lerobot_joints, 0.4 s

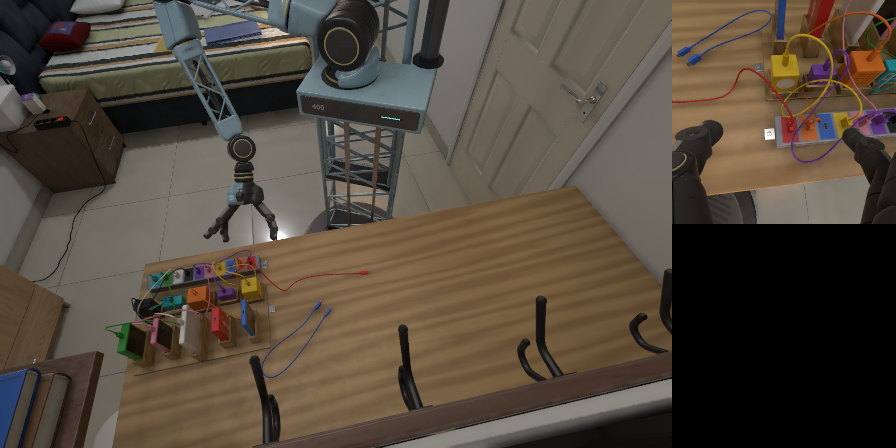R joints 90 74 31 135 -34 -24 20, 442 -236 147, 64 21 -74, 35 -94 4, 133, tips 0 -80 176, 30 125 157, 0 77 178, -30 125 157. Torso joints 727. Camera 904 252 1016, -54 -21 -81, -31 95 -4
{"j1.pos": 90.1, "j2.pos": 74.1, "j3.pos": 30.5, "j4.pos": 134.5, "j5.pos": -34.0, "j6.pos": -23.7, "j7.pos": 20.1, "grip.pos": 88, "thumb_x.pos": 0.0, "thumb_y.pos": -79.9, "thumb_z.pos": 176.2, "index_x.pos": 30.3, "index_y.pos": 124.7, "index_z.pos": 157.0, "middle_x.pos": 0.0, "middle_y.pos": 76.7, "middle_z.pos": 178.4, "ring_x.pos": -30.3, "ring_y.pos": 125.1, "ring_z.pos": 156.6, "t1.pos": 727.1}

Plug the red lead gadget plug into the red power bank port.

{"j1.pos": 75.5, "j2.pos": 67.9, "j3.pos": 28.6, "j4.pos": 139.7, "j5.pos": -3.6, "j6.pos": -33.4, "j7.pos": 12.8, "grip.pos": 71, "thumb_x.pos": 0.0, "thumb_y.pos": -69.3, "thumb_z.pos": 176.4, "index_x.pos": 30.3, "index_y.pos": 124.7, "index_z.pos": 157.1, "middle_x.pos": 0.0, "middle_y.pos": 59.5, "middle_z.pos": 178.4, "ring_x.pos": -30.3, "ring_y.pos": 125.7, "ring_z.pos": 157.0, "t1.pos": 727.4}
